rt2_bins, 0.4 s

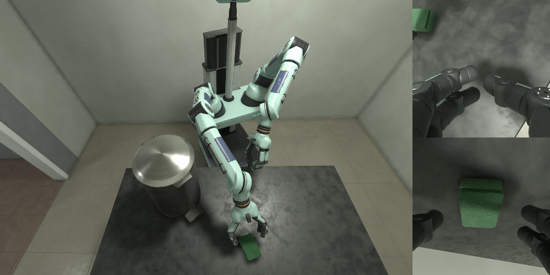R 903 -326 75, 51 -1 -86, 2 100 0, 98, tips 0 -60 177, 15 60 178, -15 60 178. L 634 -171 158, 37 -37 -85, -92 -25 -29, 4, tips 0 14 176, 15 -12 178, -15 -12 178. Camera 1037 -519 968, -62 18 -76, 34 94 -5

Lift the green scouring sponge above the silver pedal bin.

0 142 127 99 127 127 129 133 128 132 128 128 117 128 128 117 128 128 128 128 128 128 128 248 128 128 128 128 128 128 128 128 128
